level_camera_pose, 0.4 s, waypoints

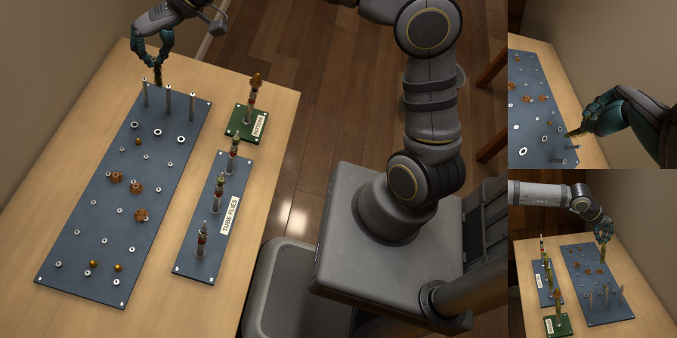R -90 563 573, -1 100 0, -98 -1 -18, 4, tips 13 30 104, 20 45 106, 5 47 105. Base. Camera 802, 14 84 53, 99 -16 0
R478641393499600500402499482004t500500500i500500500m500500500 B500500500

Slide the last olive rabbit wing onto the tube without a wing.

R494642354500600500402500482000t501507498i499495498m500496498
